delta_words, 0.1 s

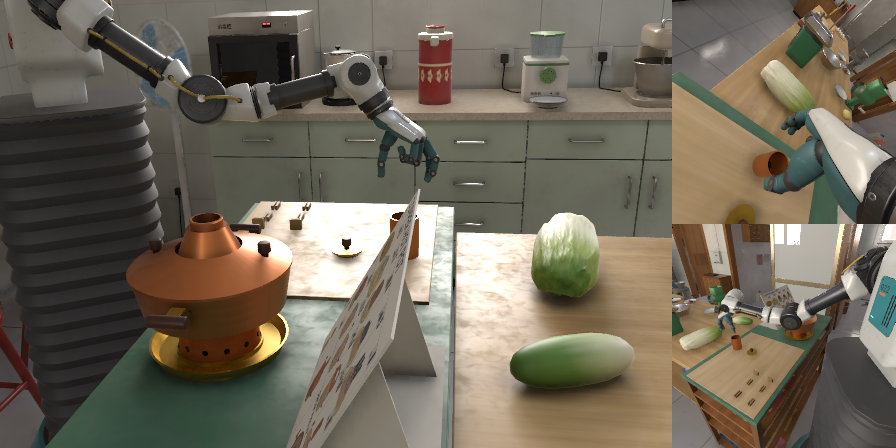R 125 396 1311, -7 100 -2, 98 6 -17, 80, tips 15 -1 124, 24 94 126, 7 94 125, -10 40 66, -21 39 59. Base. Camera 567, -1 36 93, 100 4 0

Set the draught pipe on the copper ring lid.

R left 5 down 31 near 40 cw 1 tipright 2 close 1t500500500i500500500m500500500r500500499l500500499 B500500500
